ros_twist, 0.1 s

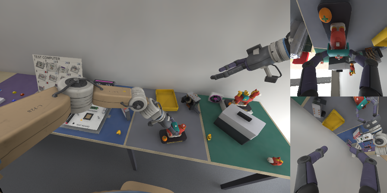R 527 -204 406, 38 55 -74, -81 58 1, 60, tips 0 -38 146, 0 38 147. L 440 -88 108, 20 -60 -78, 95 31 1, 49, tips 0 33 146, 0 -33 147. Base. Camera 99 13 658, 69 13 -71, 18 -98 0

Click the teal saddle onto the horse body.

right_twist: {linear: {x: 0.000, y: 0.000, z: 0.000}, angular: {x: 0.00, y: 0.00, z: 0.00}}
right_gripper: {position: 0.060}
right_thumb: {thumb_x: 0.000, thumb_y: 0.000, thumb_z: 0.000}
right_index: {index_x: 0.000, index_y: 0.000, index_z: 0.000}
left_twist: {linear: {x: 0.001, y: 0.002, z: -0.034}, angular: {x: 0.00, y: 0.00, z: 0.00}}
left_gripper: {position: 0.035}
left_thumb: {thumb_x: 0.000, thumb_y: 0.000, thumb_z: 0.000}
left_index: {index_x: 0.000, index_y: 0.000, index_z: 0.000}
cmd_vel: {linear: {x: 0.000, y: 0.000}, angular: {z: 0.00}}
